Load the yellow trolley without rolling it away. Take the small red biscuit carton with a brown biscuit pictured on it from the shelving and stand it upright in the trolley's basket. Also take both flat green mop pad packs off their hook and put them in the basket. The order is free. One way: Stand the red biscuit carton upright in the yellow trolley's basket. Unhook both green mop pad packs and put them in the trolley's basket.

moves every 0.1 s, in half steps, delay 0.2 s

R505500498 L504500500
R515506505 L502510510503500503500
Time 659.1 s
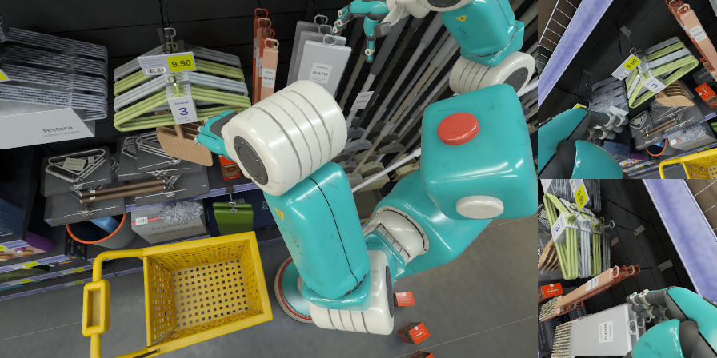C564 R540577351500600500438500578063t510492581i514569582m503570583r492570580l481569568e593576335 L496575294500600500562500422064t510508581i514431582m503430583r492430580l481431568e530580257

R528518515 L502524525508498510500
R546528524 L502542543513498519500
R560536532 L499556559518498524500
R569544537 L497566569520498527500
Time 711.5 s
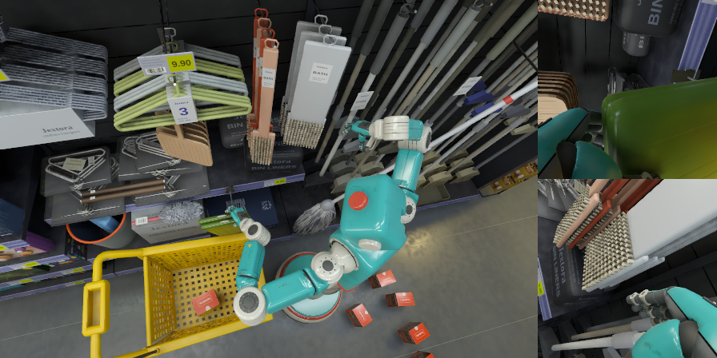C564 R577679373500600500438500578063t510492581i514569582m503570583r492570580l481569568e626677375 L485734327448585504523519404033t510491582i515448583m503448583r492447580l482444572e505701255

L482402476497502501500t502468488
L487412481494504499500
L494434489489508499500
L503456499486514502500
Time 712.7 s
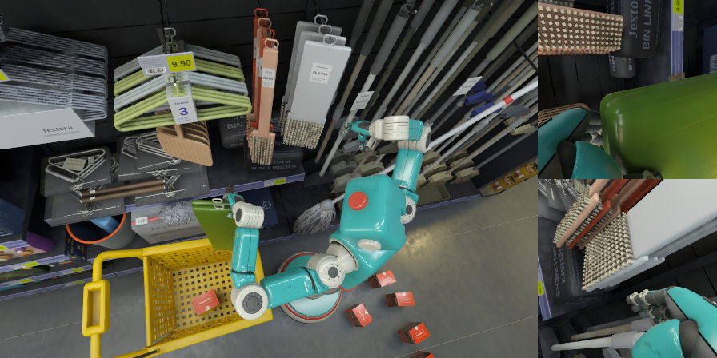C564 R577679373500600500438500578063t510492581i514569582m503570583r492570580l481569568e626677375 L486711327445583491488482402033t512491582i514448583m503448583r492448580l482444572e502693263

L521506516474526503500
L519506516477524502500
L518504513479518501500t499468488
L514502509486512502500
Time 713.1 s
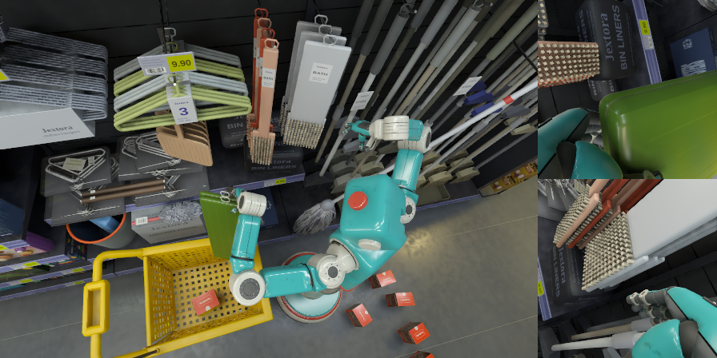C564 R577679373500600500438500578063t510492581i514569582m503570583r492570580l481569568e626677375 L489713331442580487470464412033t512491582i514448583m503448583r492448580l482444572e501691270

L509500504493508501500t498468488
hold
hold
L502500496t497468488r501504500
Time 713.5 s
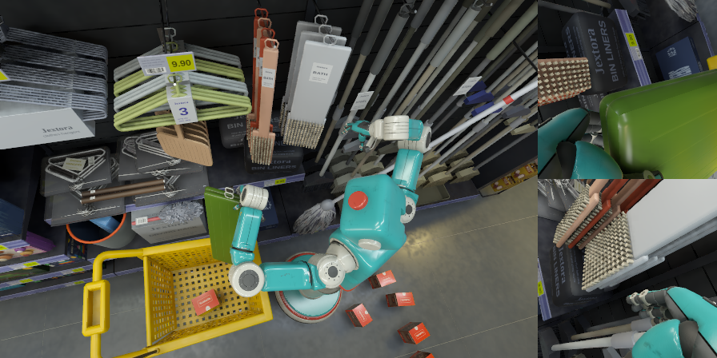C564 R577679373500600500438500578063t510492581i514569582m503570583r492570580l481569568e626677375 L491713333441579486464458416033t512491582i514447583m503448583r492448580l482444572e500690273

L498518490
L493538481
L488558470500502500500
L484572464
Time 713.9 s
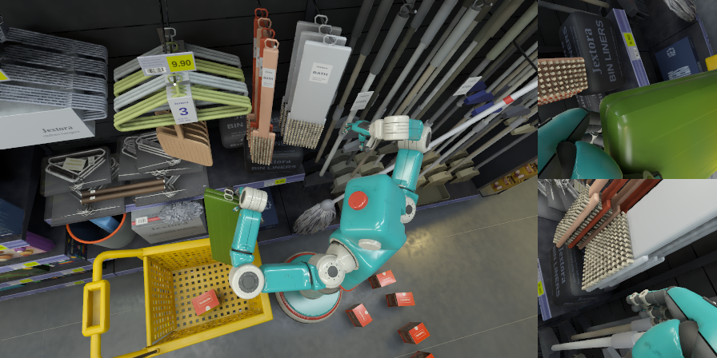C564 R577679373500600500438500578063t510492581i514569582m503570583r492570580l481569568e626677375 L490718331441579486464458416033t511491582i514447583m503448583r492448580l482444572e500692270

L481580460500504500500
L481584460
L485586462500502500500t497468488
L489584466
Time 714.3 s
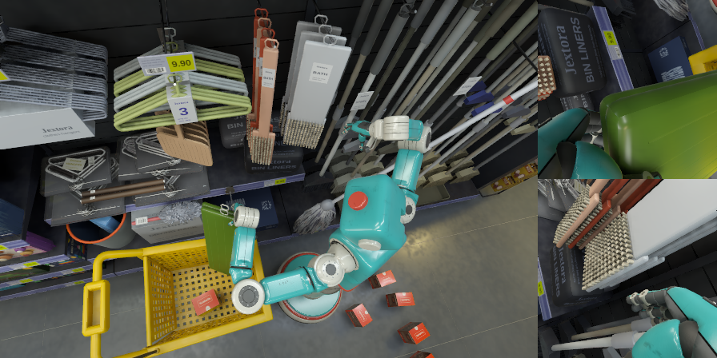C564 R577679373500600500438500578063t510492581i514569582m503570583r492570580l481569568e626677375 L485735323441580488462459417033t511491582i514447583m503448583r492448580l482444572e502699260

L493582472500502500500
L497582479
L499582482r500505499
L500580485
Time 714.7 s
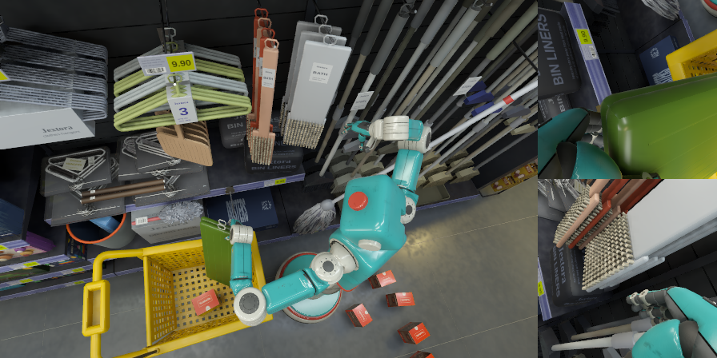C564 R577679373500600500438500578063t510492581i514569582m503570583r492570580l481569568e626677375 L483754316441580489461460417033t510491582i514447583m503448583r492448581l482444572e504703256

L502574486
L505568485499500502500
L505560485t499468488e494516522
L507552485498500504500e495514520
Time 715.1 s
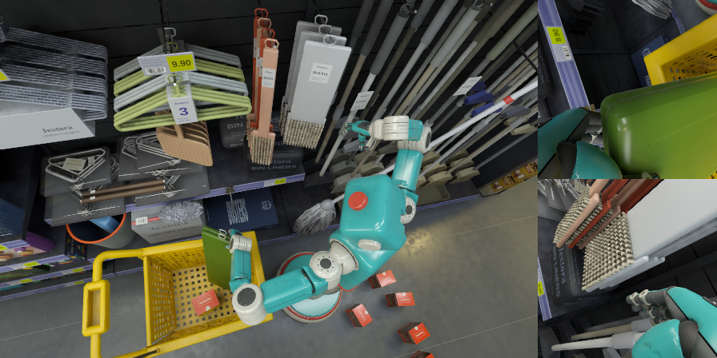C564 R577679373500600500438500578063t510492581i514569582m503570583r492570580l481569568e626677375 L483772313441580489461460417033t510491582i514447583m503448583r492448580l482444572e504707259

L510540489497502505500
L517530492497502505500
L522524499495500506500
L524520505494502508500
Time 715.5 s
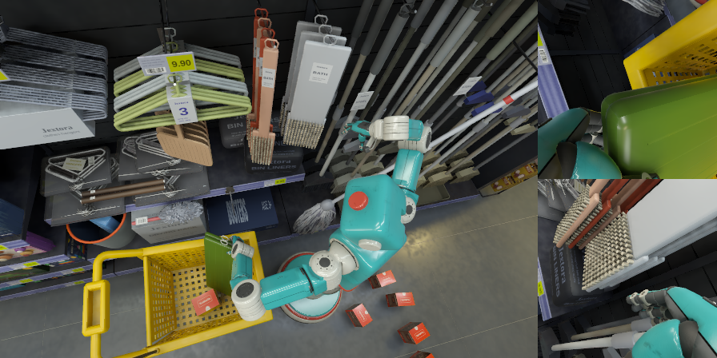C564 R577679373500600500438500578063t510492581i514569582m503570583r492570580l481569568e626677375 L484781311439578489461458418033t509490582i514448583m503448583r492448580l482444572e503710261

L528518511493502510500
L530516512493502510500t501469488
L529514513493502510500t502469488
L529512513494502508500t503469488
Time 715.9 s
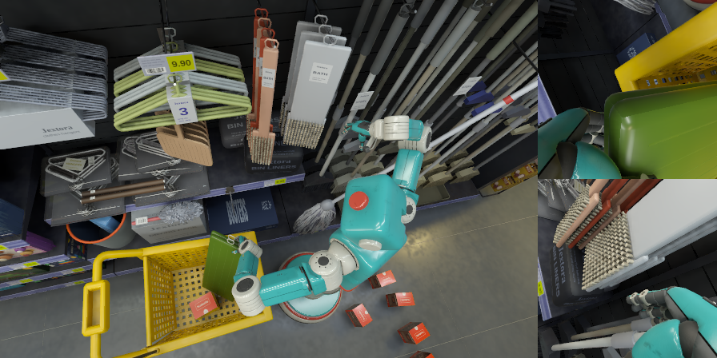C564 R577679373500600500438500578063t510492581i514569582m503570583r492570580l481569568e626677375 L490786313433573486463452420033t507490582i514448583m503448583r492448580l482444572e503714265

L526510510497502507500
L521508507497502505500
hold
hold
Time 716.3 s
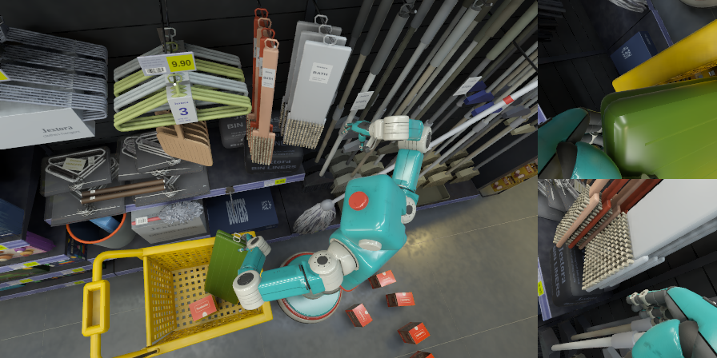C564 R577679373500600500438500578063t510492581i514569582m503570583r492570580l481569568e626677375 L495788315429569484465447422033t508491582i514448583m503448583r492448580l482444572e503718269

L502498501500502500500t503468489
hold
Lt502475493i500512498m500509498r500503500
Lt500491499i500504500m500503500r500501500
Lt499501500i500499500m500499500r500499500l500499500
Lt499503500i500497500m500497500r500497500l500497500
Lt499504500i500495500m500495500r500494500l500496499
Lt500515498i500484499m500484499r500484500l500488495
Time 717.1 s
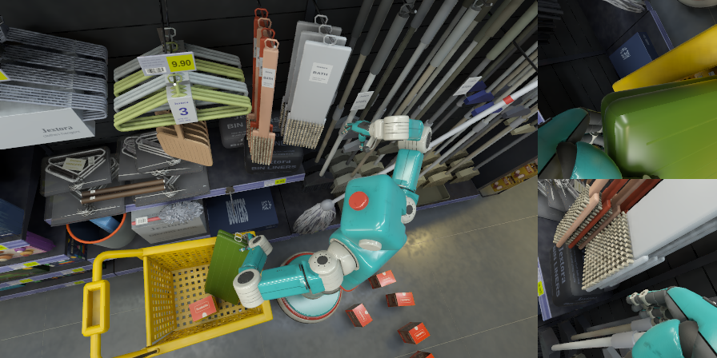C564 R577679373500600500438500578063t510492581i514569582m503570583r492570580l481569568e626677375 L495788316429569484465447423037t509494582i514447583m503447583r492448580l482444572e503718269

Lt501518497i500482498m500484500r500486500l500489494
Lt501512498i500487498l500494497
Lt501503500i500497500r500495499l499497498
Lm500499500
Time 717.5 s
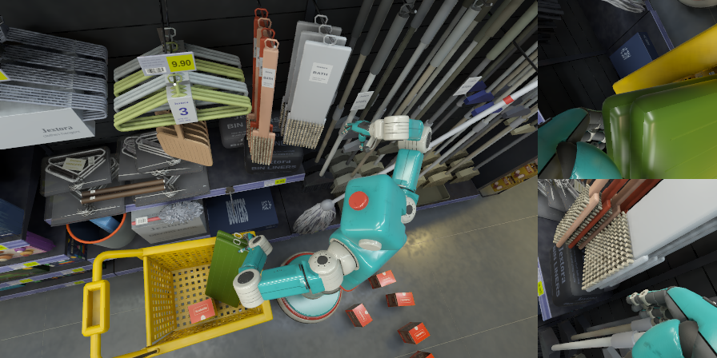C564 R577679373500600500438500578063t510492581i514569582m503570583r492570580l481569568e626677375 L495788316429569485465447423064t509509581i514430582m503432583r492433581l482433569e503718269

Lt500497501
L509492500
L517484501
L522474501
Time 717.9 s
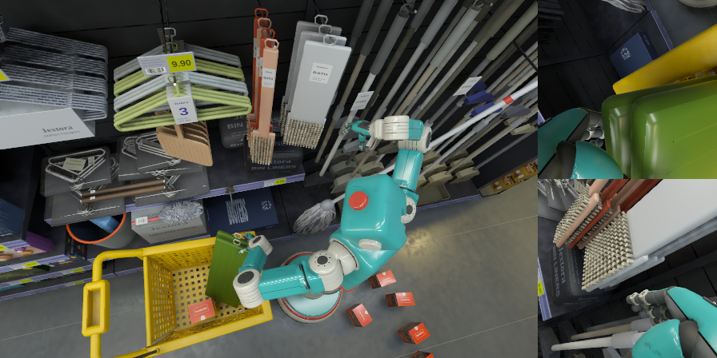C564 R577679373500600500438500578063t510492581i514569582m503570583r492570580l481569568e626677375 L495788316429569485465447423064t510508581i514432582m503430583r492430580l482434569e503718269

L525464503
L527450504
L529436505
L525426503
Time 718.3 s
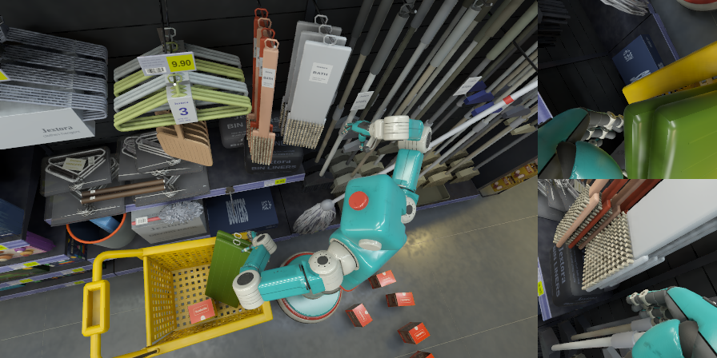C564 R577679373500600500438500578063t510492581i514569582m503570583r492570580l481569568e626677375 L500782317429569485465447423064t510508581i514432582m503430583r492430580l482433568e503716268

L521422503
L517430501
L513446500
L507470499
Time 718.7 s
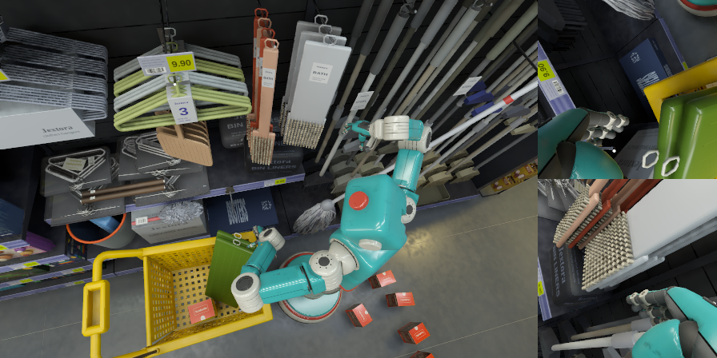C564 R577679373500600500438500578063t510492581i514569582m503570583r492570580l481569568e626677375 L505766318429569485465447423064t510508581i514431582m503430583r492430580l482432568e502711265

hold
hold
hold
hold
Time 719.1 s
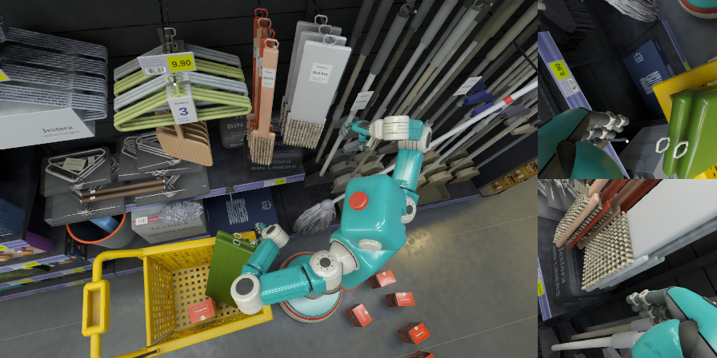C564 R577679373500600500438500578063t510492581i514569582m503570583r492570580l481569568e626677375 L506760318429569485465447423064t510508581i514431582m503430583r492430580l482432568e502709265

hold
hold
hold
hold
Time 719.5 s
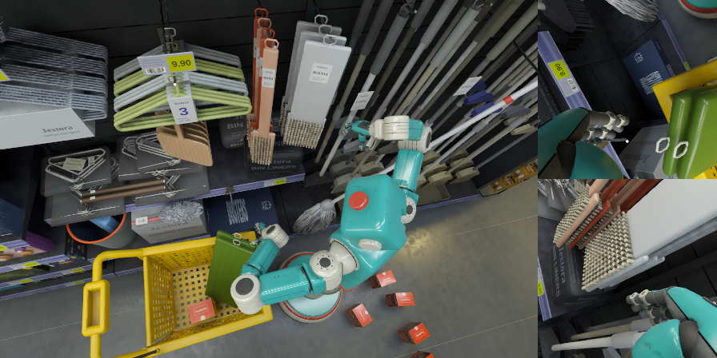C564 R577679373500600500438500578063t510492581i514569582m503570583r492570580l481569568e626677375 L506761318429569485465447423064t510508581i514431582m503430583r492430580l482432568e502709265

hold
hold
hold
hold
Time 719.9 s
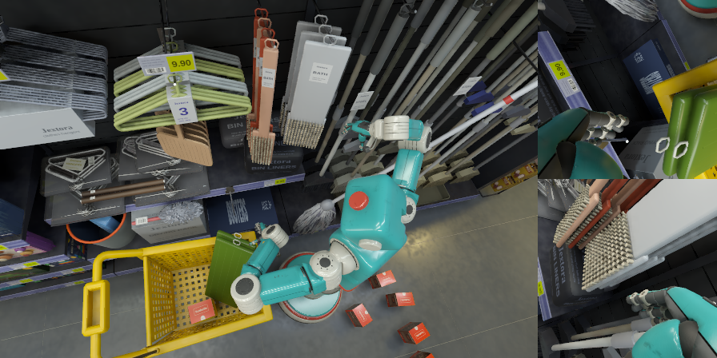C564 R577679373500600500438500578063t510492581i514569582m503570583r492570580l481569568e626677375 L506761318429569485465447423064t510508581i514431582m503430583r492430580l482432568e502709265

done
